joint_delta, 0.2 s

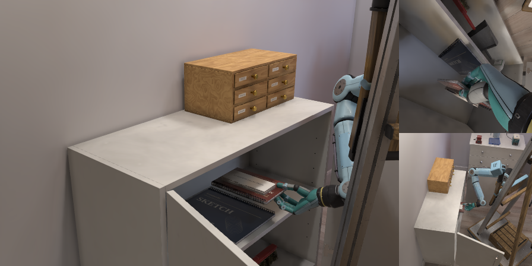R joints -13 108 27 126 -30 -97 125, 456 314 612, 53 80 28, 18 22 -96, 4, tips 16 38 124, 21 57 126, 4 57 126, -12 55 121, -27 53 108. Torso joints 588. Camera -793 647 1270, 94 -6 -35, -6 -100 0

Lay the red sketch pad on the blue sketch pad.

R498508499495494495500496t502534483i499478489m501490495r501494497 T478
